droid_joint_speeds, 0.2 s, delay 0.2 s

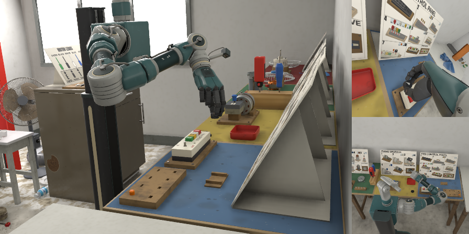R joints 56 56 -54 122 38 -113 95, 500 -257 113, 1 0 -100, 65 -76 1, 16, tips 15 31 124, 25 61 125, 6 63 125, -10 43 56, -22 42 51. Torso joints 632. Camera 824 -1332 383, -38 89 -24, 92 38 -6

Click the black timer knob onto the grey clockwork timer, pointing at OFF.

[-0.03, 0.35, -0.02, -0.28, 0.23, -0.09, 0.57, 0.98, 0.000, 0.000, 0.000, 0.000, 0.000, 0.000, 0.000, 0.000, 0.000, 0.000, 0.000, 0.000, 0.000, 0.000, 0.000, -0.001]
